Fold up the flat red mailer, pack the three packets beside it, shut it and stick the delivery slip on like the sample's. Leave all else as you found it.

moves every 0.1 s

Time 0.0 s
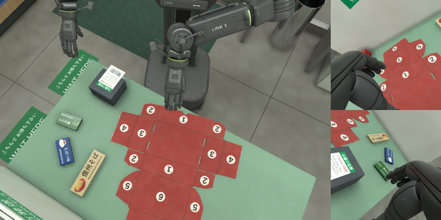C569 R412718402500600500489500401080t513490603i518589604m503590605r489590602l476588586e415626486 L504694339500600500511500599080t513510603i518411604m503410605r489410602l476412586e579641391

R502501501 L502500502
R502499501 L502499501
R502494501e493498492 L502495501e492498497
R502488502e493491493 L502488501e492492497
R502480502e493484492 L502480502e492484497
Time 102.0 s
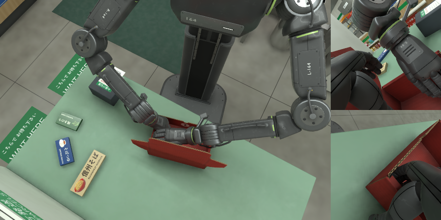C569 R491763334474597503596526493053t512508604i518576605m503571605r490571602l477573592e435683382 L502740315469595502595531493080t513511603i514408598m503411605r490412603l477415587e603671316

Ri499491500 Ll500497498
Ri500490500 Li500499499r500499500
Ri500490500 Li499500500
Li499498499
Li499499500l499497498
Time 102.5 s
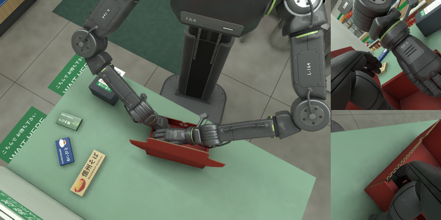C569 R491764335473596503596527493048t512508604i517567605m503571605r490571602l477573592e435683382 L502740315469595502595531493080t513511603i514407598m503410605r490410602l477415587e603671316

Ri500497500 Li499500500
Ri500500501
Ri500502500m501500501
Ri500503500
Ri500505500m501500501
Ri500506500
Ri500507500m500500502
Ri500507500
Ri501508500
Ri501508500
Ri501508500
Ri500509500
hold
Ri500509500
Ri500510499
hold
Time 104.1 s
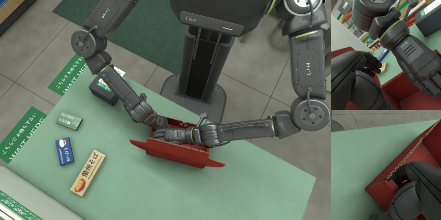C569 R490763335473596503596527493050t513508604i518570605m504571605r490571602l477573592e435683382 L502740315469595502595531493080t513511603i514407598m503410605r490410602l477415587e603671316

Ri500510499
hold
Rm499500501
Ri500509500
R498500501500503498500t500496500i500514499m499505501r500505500l500502500 L509497501502497500500t500495501i500519501m500505500r500505500l500505503
R498489500499509490500t500490500i500519498m499512501r500510500l500507498 L526491502506491500500t500490501i500525501m500511500r500511500l500510504
R498475499499514481500i501521496m500513500 L546484504510483499500t500487501i500521500m500512500r500512500l500511504
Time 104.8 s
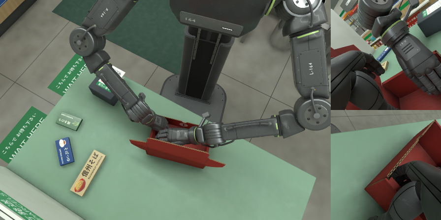C569 R490762334479598504597521488068t512502604i518587604m503579607r490578602l477577591e434683383 L506739315469595504595531499068t513503604i514427599m503418605r490418602l477422590e606672317

R498459499499517475500i500507499l500506498 L564478505513474499500t500487500i501509501m500512500r500511500l500508502
R500448499501518473500t500498500i500493502m501501499 L575475506514467498500t499488500i501504502m500512500r500512500l500507501
R503443496503521475500i500489502m500498499 L581473505514462498500t499488500i502503503m500512500r500512500l500506500
R504449493505525477500t500498500i500494501m500500499r500503500l500503499 L580473502513460499500t500498500i501502503m501500500r500509500l500506500
R500465490508531478500m500501500 L575474499511459500500t501494500i501506502m500499500r500505500
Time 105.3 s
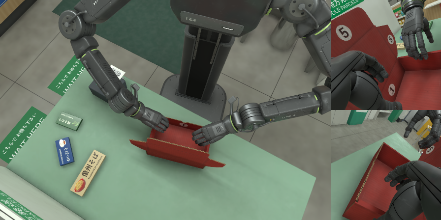C569 R492742333516599507591489460073t512497604i518582605m503583605r490582602l477583589e425677394 L536728317468594508584525549044t512489605i516434602m504430605r490434602l477433592e638675339

R495483490511537477500t500498500 L567476496509460502500t500498500i501502502m500504500
R488495490514542474500 L557477493505463505500t500496500m500505500
R482501492516544473500i500500501 L549478490503466508500m500505500
R476503493517545472500 L544479486501468513500t500496500i500501501m500500499
R473504494518543473500 L541480482501471517500t500499500i500500501m500502500
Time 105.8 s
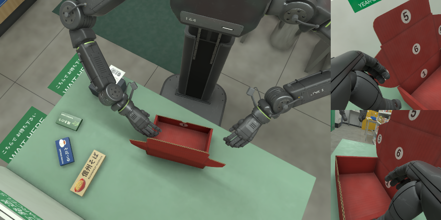C569 R487739329555584506545477414075t512495604i518584606m503583605r490583602l477582589e424678405 L558719312457590495546527585036t513484605i517436604m504435605r490436602l477434592e654666359

R470504494517539475500 L539480479502474522500t500496499i500501500
R468504494514531480500e501502519 L538481477504477525500t500501500i501500501e511495540
R467503494510523487500e500499513 L537483476508479527500
R464503494504513496500e498496507 L535484475511480527500
R460502493497503507500e496495503 L532485475515482527500
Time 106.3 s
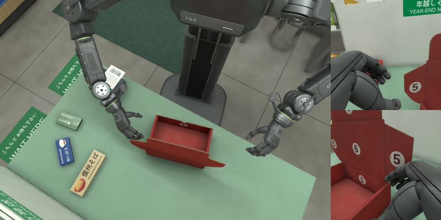C569 R474740325571570495507486401075t512495604i518583606m503583605r490583602l477582589e424679413 L572710302431571486508527596035t513484605i518436605m504436605r490436602l477434592e659663374

R453501494491491517500 L529485476517483525500
R444500494485480527500 L525486477518484522500
R434500495482470535500 L520487480517485518500
R426501495482463539500 L516490484514487514500
R422501497485462540500e493487476 L512492489510490510500
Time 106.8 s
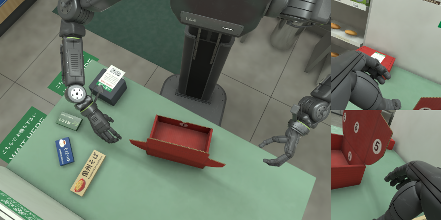C569 R448742323539592496547476415075t512495604i518583606m503583605r490583602l477582589e422676410 L581705293417553484483502598035t513485605i518436606m504436605r490436602l477434592e661660376

R421502497490464537500e494486471
R424503497495472531500 L504498498502497502500
R430506497499482523500
R445506498501490515500
R466504499
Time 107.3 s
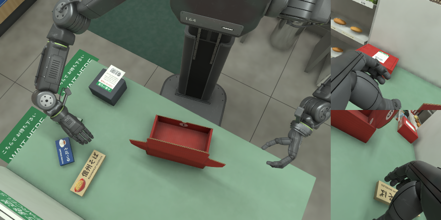C569 R419744321505600497577494436075t512495604i518583606m503583605r490583602l477582589e421672399 L582704292416551482479499598035t513485605i518436606m504436605r490436602l477434592e661659376

R485501500501499504500
hold
hold
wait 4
R500499502
hold
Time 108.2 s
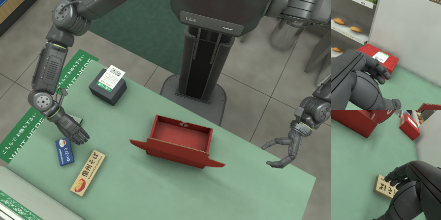C569 R416744321503600498577496436075t512495604i518583606m503583605r490583602l477582589e421672397 L582704292416551482479499598035t513485605i518436606m504436605r490436602l477434592e661659376

hold
hold
B500500501
B503496509
B508488526
B514479544
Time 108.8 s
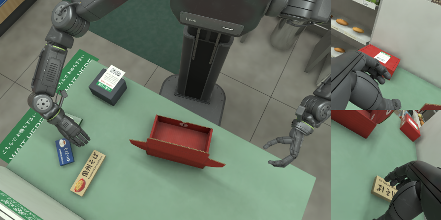C569 R418743317503600497579496439075t512495604i518583606m503583605r490583602l477582589e420672393 L584704293416550480476499597035t513485605i518436606m504436605r490436602l477434592e660659379

B519473557
B521471561
B519473556
L501500501 B514479544
B508488526
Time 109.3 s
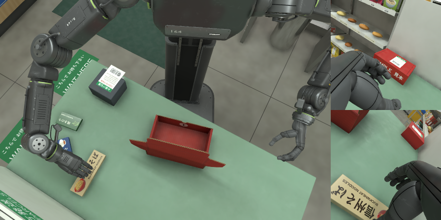C569 R422745287504600498589496455075t512495604i518583606m503583605r490583602l477582589e411672363 L590704296422551464457499590035t513485605i518436606m504436605r490436602l477434592e649659396

hold
hold
hold
hold
hold
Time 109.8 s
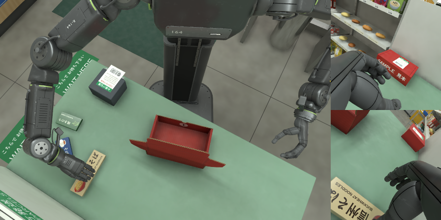C569 R424744286503600498590496457075t512495604i518583606m503583605r490583602l477582589e411672361 L592704298422550462456499590035t513485605i518436606m504436605r490436602l477434592e648659398

R499501500 L499500500
R500505501e500505500 L500504501e500505500
R501511502e500513500 L501512502e500513500
R501518502e500520500 L501519502e500520499
R500519501e500521500 L500520501e500521499
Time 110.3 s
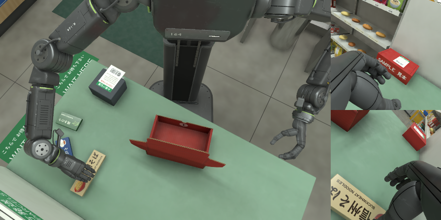C569 R424747286503600498590496457075t512495604i518583606m503583605r490583602l477582589e411675361 L592707297422551462456499590035t513485605i518436606m504436605r490436602l477434592e648662398

R500515500e500516499 L500515501e500515499
hold
R500502501 L500502501
hold
hold
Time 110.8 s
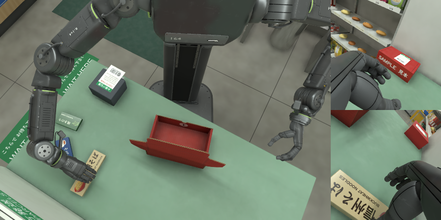C569 R424751286503600498590496457075t512495604i518583606m503583605r490583602l477582589e411679361 L592711297422551462456499590035t513485605i518436606m504436605r490436602l477434592e648666398

hold
R502514500500500501500
R503527499500500502500
R503536499
R502535499t500504501i500498500m500497500r500497500l500497501
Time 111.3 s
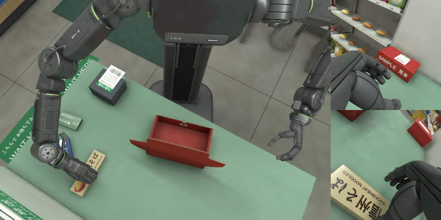C569 R424758285502600498590497457075t512495604i518583606m503583605r490583602l477582589e414682358 L592711297422551462456499590035t513485605i518436606m504436605r490436602l477434592e648666398

R501528500500499499500t500510501i500493500m500492500r500492500l500493503
R500520501t500513500i500490500m500488500r500488500l500489503
R500511501i500490500m500488500r500489500l499495501
Rt500503500i500492500m500495500r500495500l499496500
Rt500496500i500497500m500501500r500501500
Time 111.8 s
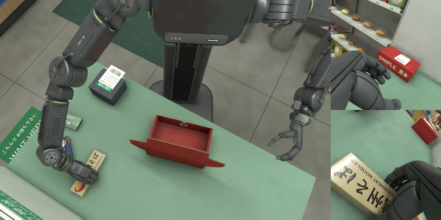C569 R425766285503600498590496458053t512506605i518571606m503571606r490571602l477572592e420686354 L592711297422551462456499590035t513485605i518436606m504436605r490436602l477434592e648666398

Rt500504500i500501500m500499500r500499500l500497500
Rt501512499i500498499m500497499
Rt501520498i500494499m500494499
Rt501520498i500493500r500497500
Rt501520498i500491500m500493499l500498500
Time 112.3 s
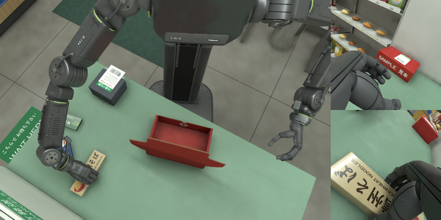C569 R424766285502600499590497458051t513507604i518571605m503571605r489571602l477569592e420686354 L592711297422551462456499590035t513485605i518436606m504436605r490436602l477434592e648666398

R501495501m500492499
R501486501499500500500
R501469503r500497500
R501451507500499499500
R502439513e464468528
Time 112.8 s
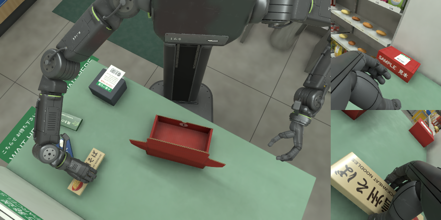C569 R425756286503600498591497458050t513508605i518571606m503571605r489571602l477567592e414683359 L592711297422551463456499590035t513485605i518436606m504436605r490436602l477434592e648666398

R503436516e465463528
R504447515t499520497
R504467510
hold
R501495502500501500500
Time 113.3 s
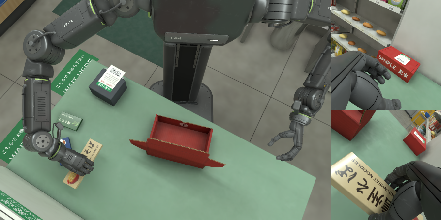C569 R426740290503600499591497458050t513508604i518571606m503571605r489571602l477567592e404672367 L592711297422551462456499590035t513485605i518436606m504436605r490436602l477434592e648666398

hold
R500499501
hold
B500500499
B498503491
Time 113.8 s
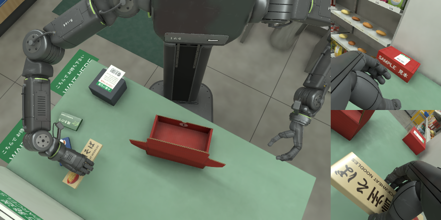C569 R426740290503600498590497457050t513508604i518571606m503571605r489571602l477567592e404672368 L592711297422551463456499590035t513485605i518436606m504436605r490436602l477434592e648666398

B494506477
B490511459
B487515445
R501498503 B485518435
B484519430
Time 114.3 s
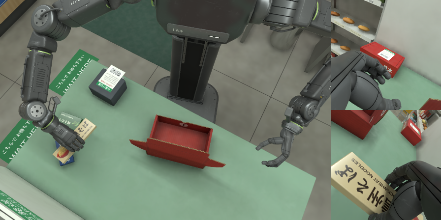C569 R414740315502600498581497442050t513508604i518571606m503571605r489571602l477567592e406672391 L579711293417551477473499596035t513485605i518436606m504436605r490436602l477434592e652666384

B484519430
Rt498519497i499491499 B485518434
B487515443
B490512455
B494507471
